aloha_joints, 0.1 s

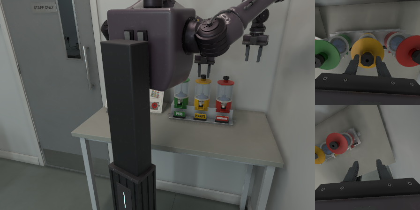R joints 129 30 -132 81 -77 36 132, 561 -251 1260, -1 0 -100, 0 -100 0, 45. L joints 123 -6 -142 79 -40 41 -169, 550 4 1140, 0 1 -100, 21 -98 -1, 42. Torso joints 912. Base. Camera -624 -512 1491, 74 54 -39, 59 -81 -2
[2.141, -0.109, -2.478, 1.372, -0.692, 0.721, -2.952, 0.38, 2.260, 0.528, -2.295, 1.409, -1.351, 0.625, 2.302, 0.41, 0.912, 0.000, 0.000, 0.000]

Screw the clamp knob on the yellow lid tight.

[2.137, -0.110, -2.480, 1.367, -0.692, 0.723, -2.951, 0.38, 2.257, 0.523, -2.296, 1.402, -1.350, 0.628, 2.300, 0.41, 0.912, 0.000, 0.000, 0.000]
